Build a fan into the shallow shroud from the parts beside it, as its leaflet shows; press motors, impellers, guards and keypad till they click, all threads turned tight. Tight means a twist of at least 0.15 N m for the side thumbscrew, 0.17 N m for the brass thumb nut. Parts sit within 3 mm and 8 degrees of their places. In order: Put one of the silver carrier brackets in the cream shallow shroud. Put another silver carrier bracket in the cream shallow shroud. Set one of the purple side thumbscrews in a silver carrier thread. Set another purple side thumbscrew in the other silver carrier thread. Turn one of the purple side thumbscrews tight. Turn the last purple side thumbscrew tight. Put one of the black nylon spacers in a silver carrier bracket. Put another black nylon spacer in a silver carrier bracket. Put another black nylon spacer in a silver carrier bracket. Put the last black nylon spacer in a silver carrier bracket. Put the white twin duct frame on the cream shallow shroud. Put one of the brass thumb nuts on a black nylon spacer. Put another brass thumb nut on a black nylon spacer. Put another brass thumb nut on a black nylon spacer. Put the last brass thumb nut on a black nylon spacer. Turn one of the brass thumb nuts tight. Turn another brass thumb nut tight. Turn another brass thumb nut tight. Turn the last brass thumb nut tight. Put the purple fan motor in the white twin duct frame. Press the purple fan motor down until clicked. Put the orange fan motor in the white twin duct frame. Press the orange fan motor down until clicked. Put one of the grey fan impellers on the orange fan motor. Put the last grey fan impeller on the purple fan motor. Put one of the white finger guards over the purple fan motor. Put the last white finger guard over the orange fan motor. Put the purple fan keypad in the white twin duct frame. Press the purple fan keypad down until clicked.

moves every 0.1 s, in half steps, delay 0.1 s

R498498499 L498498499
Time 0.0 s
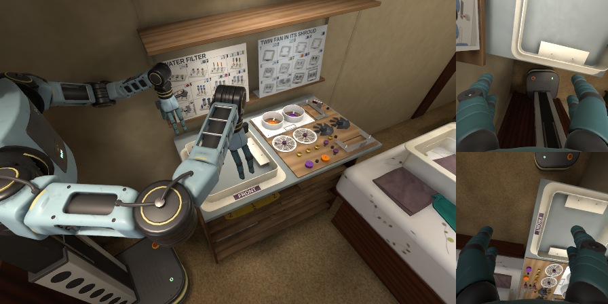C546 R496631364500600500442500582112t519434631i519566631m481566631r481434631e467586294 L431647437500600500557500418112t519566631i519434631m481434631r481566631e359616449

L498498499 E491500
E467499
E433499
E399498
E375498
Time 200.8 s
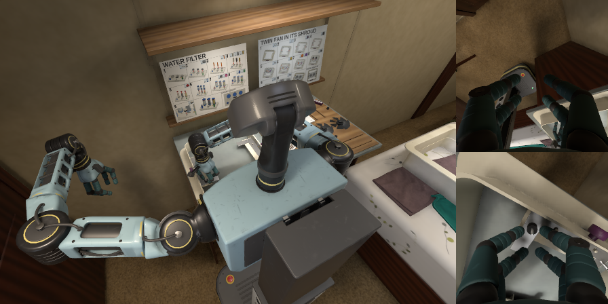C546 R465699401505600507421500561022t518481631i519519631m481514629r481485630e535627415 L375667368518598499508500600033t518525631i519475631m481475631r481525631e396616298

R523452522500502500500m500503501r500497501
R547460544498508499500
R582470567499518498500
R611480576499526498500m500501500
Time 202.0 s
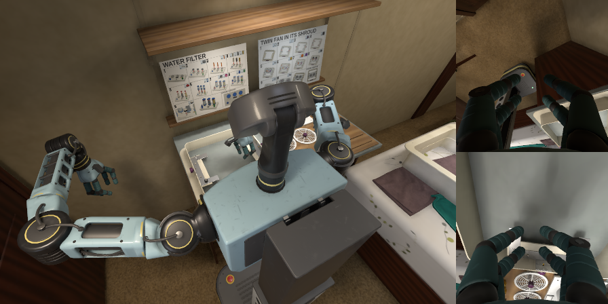C546 R512689428510599502450503586022t518481631i519519631m481519631r481481631e582620423 L375667368518598499508500600033t518525631i519475631m481475631r481525631e396617298

R654502556500536492500
R653502553500536492500
R653502553502534492500
R656502552502534492500
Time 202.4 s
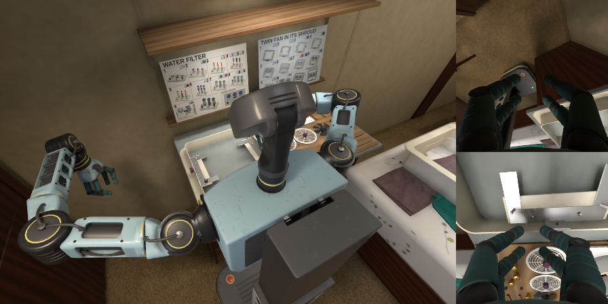C546 R538689438513599500469504595022t518481631i519519631m481519631r481481631e603622416 L375667368518598499508500600033t518525631i519475631m481475631r481525631e396617298

R656504552502534492500
R656504550502534492500
R657504548502532492500
R657504546502532492500
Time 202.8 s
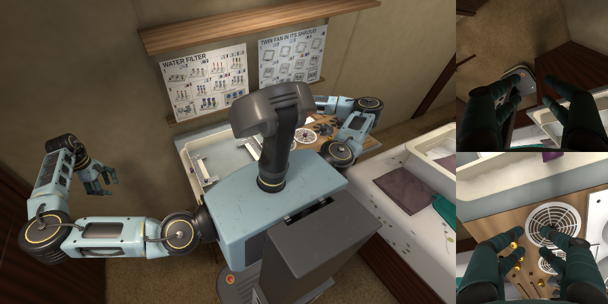C546 R563690448516599498488504599022t518481631i519519631m481519631r481481631e617625406 L375667368518598499508500600033t518525631i519475631m481475631r481525631e396616298

R658504544502530492500
R658506544503530490500
R659506543503528490500
R659506541503526490500
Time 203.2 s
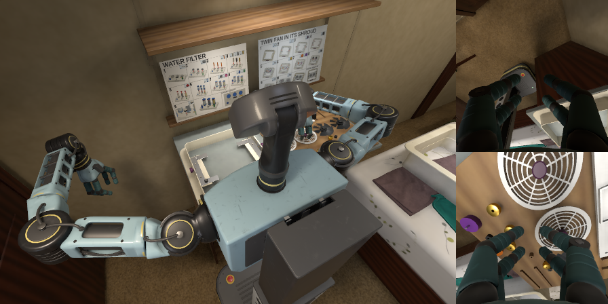C546 R589690456519598495506504600022t518481631i519519631m481519631r481481631e624627397 L375667368518598499508500600033t518525631i519475631m481475631r481525631e396616298

R658506536504524493500
R657504534504522493500
R649504527504520495500
R635504523504514495500
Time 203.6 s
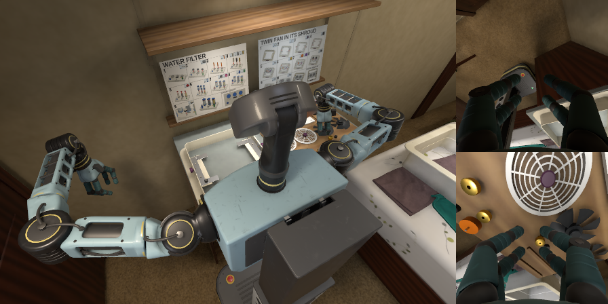C546 R615691463521598494521502598022t518481631i519519631m481519631r481481631e627628394 L375667368518598499508500600033t518525631i519475631m481475631r481525631e396616298

R614504516504510495500
R591504509
R557502505
hold
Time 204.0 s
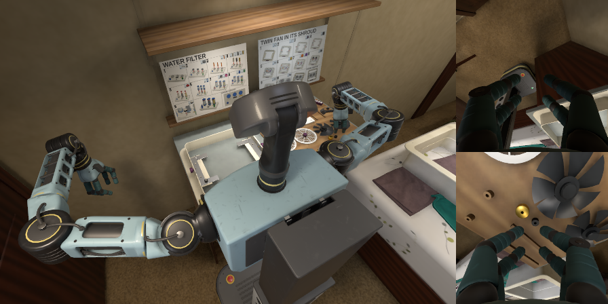C546 R636692466522597493528500596022t518481631i519519631m481519631r481481631e627628394 L375667368518598499508500600033t518525631i519475631m481475631r481525631e396616298

R508498500501500498500
hold
hold
hold
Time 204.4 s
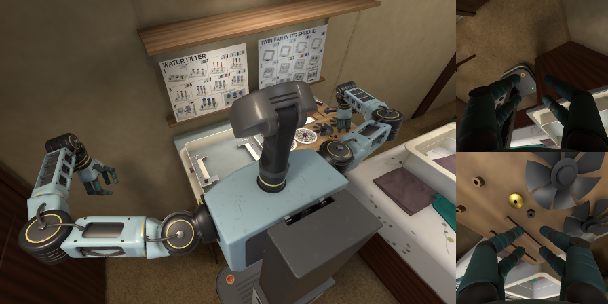C546 R639692467523597493528500596022t518481631i519519631m481519631r481481631e626628394 L375667368518598498508500600033t518525631i519475631m481475631r481525631e396616298

hold
hold
R499498498
R497498497
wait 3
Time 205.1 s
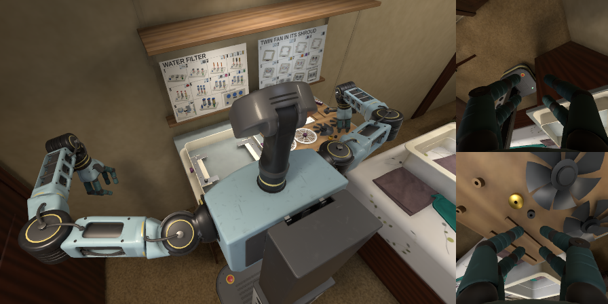C546 R639692467523597493528500596022t518481631i519519631m481519631r481481631e627628394 L375667368518598498508500600033t518525631i519475631m481475631r481525631e396616298

R501516496
R501534496
R501552496
R499556498t500506500i500494500m500496500r500506500
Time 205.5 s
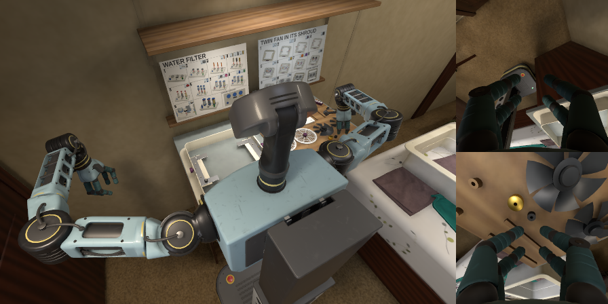C546 R639696466523597493528500596022t518481631i519519631m481519631r481481631e626629394 L375667368518598498508500600033t518525631i519475631m481475631r481525631e396616298

R499550498
R499538498t500506500i500494500m500496500r500506500
R501522496t500505500i500495500m500496501r500505500
Rt500501500i500499500m500496501
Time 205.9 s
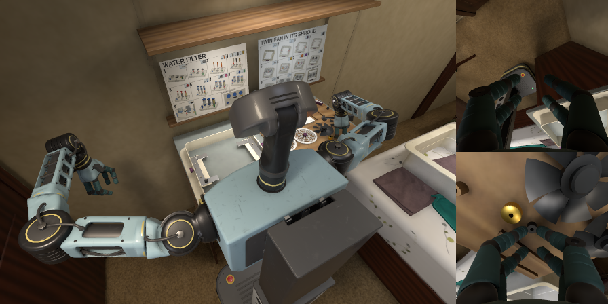C546 R639704466523597493528500596012t518486632i519514632m481515631r481487631e625630396 L375667368518598498508500600033t518525631i519475631m481475631r481525631e396616298

Rt500503499i500496498m500498499r500503499
Rt500506497i500490496m500494497r500507497
Rt500505498
Rt500506498
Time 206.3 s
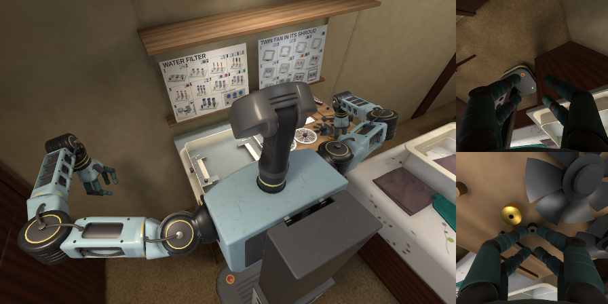C546 R639704466523597494528500596011t518488631i519514631m481510630r481492630e625630396 L375667368518598499508500600033t518525631i519475631m481475631r481525631e396616299

R498492499i500490497
R494472498
R471450497500496500500
R437432493499490502500
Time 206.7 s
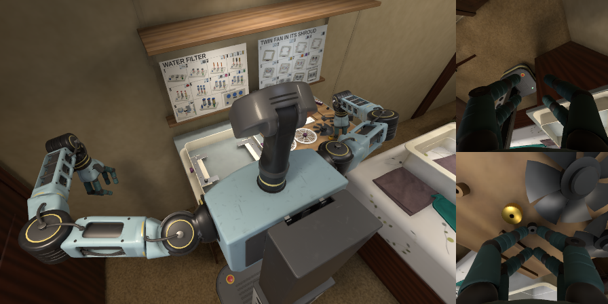C546 R638702466523597493528500596010t518488631i519514631m481509629r481494629e625630396 L375667368518598498508500600033t518525631i519475631m481475631r481525631e396616299

R399432490499482502500
R372440488499476502500
R353452488499470502500
R345462488499468502500
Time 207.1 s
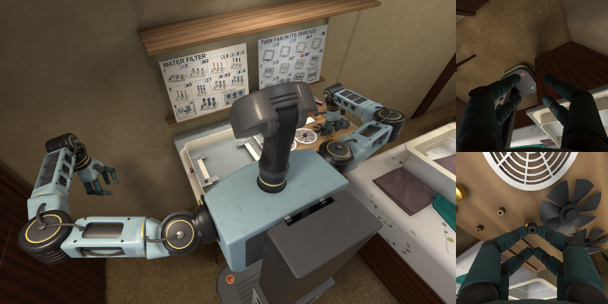C546 R622692465523597496518500598010t518488631i519514632m481509629r481494629e627629393 L375667368518598498508500600033t518525631i519475631m481475631r481525631e396616299

R341470487499468504500
R339474486499468504500
R337480485499468504500e459488552 Le499502502
R337484485499468502500
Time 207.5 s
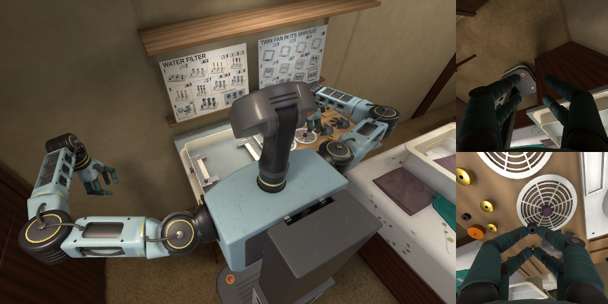C546 R595686463523597501499499600010t518488631i519514632m481509629r481494629e625628397 L375667368518598498508500600033t518525631i519475631m481475631r481525631e396616299

R336486487499470502500
R338486488499470502500
R337490485499470502500
R339492486499470502500
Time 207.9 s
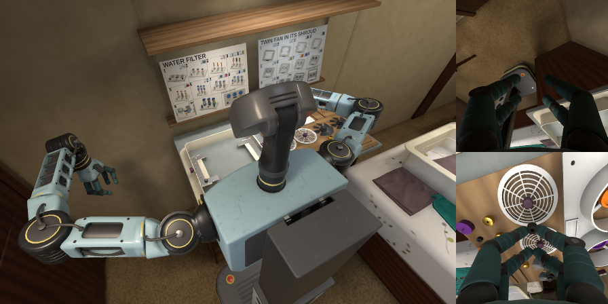C546 R568684461522597504482500598010t518488631i519514632m481509629r481494629e615626407 L375667368518598498508500600033t518525631i519475631m481475631r481525631e396617298

R339494486500470500500e399490563
R339494486500472500500e388490560
R339494486500472500500e377486552
R339496486500474500500e369494544
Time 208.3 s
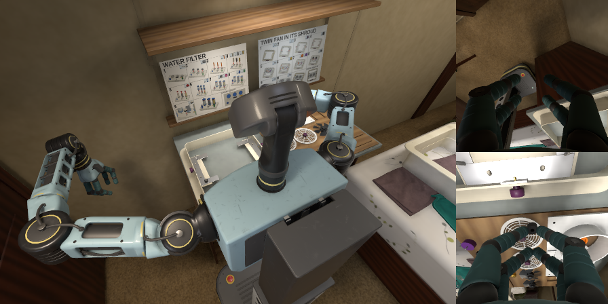C546 R540683459522597508465500594010t518488631i519514632m481509629r481494629e599624418 L375667368518598498508500600033t518525631i519475631m481475631r481525631e396617298

R341498487502476501500e364498534
R341500487502478501500e359500522
R347502488501480502500
R357502489501482502500
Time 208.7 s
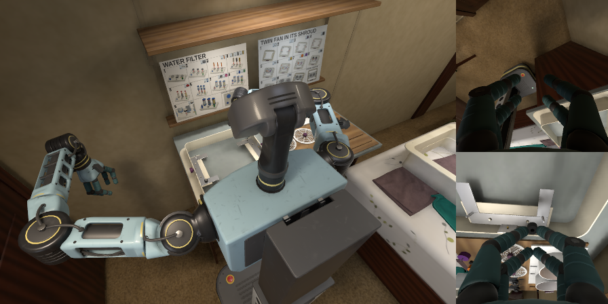C546 R513683457521597511453501588010t518488631i519514632m481509629r481494629e576623424 L375667368518598498508500600033t518525631i519475631m481475631r481525631e396617298

R376502489501486502500
R399502490
R431502493502496501500
R463502497
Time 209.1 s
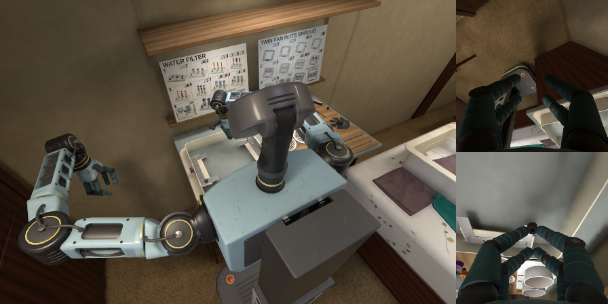C546 R492683455520597512446501584010t518488631i519514632m481509629r481494629e555624423 L375667368518598499508500600033t518525631i519475631m481475631r481525631e396617298

hold
hold
hold
hold
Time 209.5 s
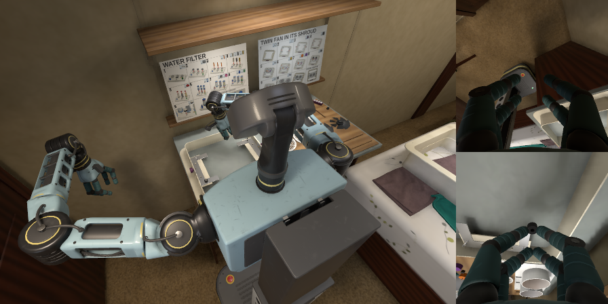C546 R489684455520597513446500584010t518488631i519514632m481509629r481494629e550625421 L375667368518598499508500600033t518525631i519475631m481475631r481525631e396617298

hold
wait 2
R506498502
hold
hold
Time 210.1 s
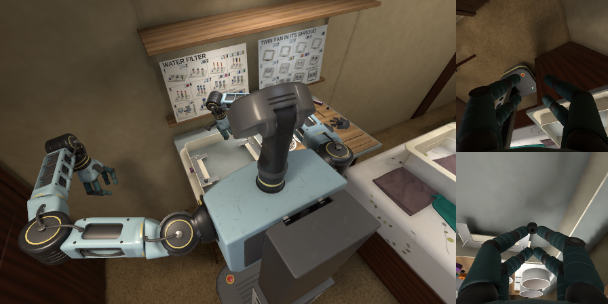C546 R489684455520597513446500584010t518488631i519514632m481509629r481494629e550625421 L375667368518598499508500600033t518525631i519475631m481475631r481525631e396617298

hold
hold
B500503505
B499513519
B498527538
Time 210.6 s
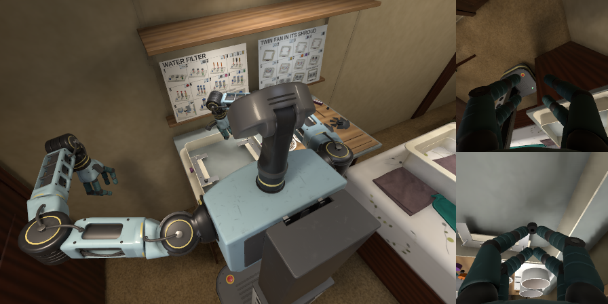C546 R489684455520597513446500584010t518488631i519514632m481509629r481494629e550625421 L375667368518598499507500600033t518525631i519475631m481475631r481525631e395617298

Rt500505498i500489496 B498536551
B498538554
B498532545
B499520528
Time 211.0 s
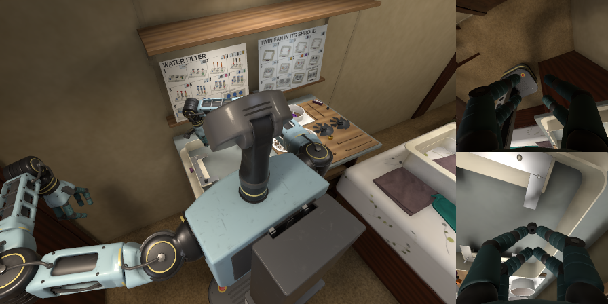C546 R459683442518597516435500576010t518487631i519514631m481509629r481494629e525625417 L357668341518598501495500600033t518525631i519475631m481475631r481525631e388617275

hold
R516502508
hold
hold
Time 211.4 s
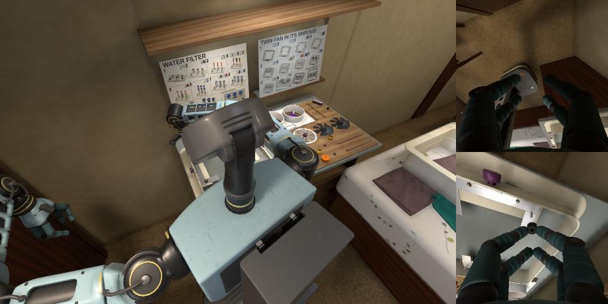C546 R450684437517597516432500573010t518487631i519513631m481509629r481494629e516625415 L353667331517598502490500599033t518525631i519475631m481475631r481525631e385617266

hold
hold
hold
hold
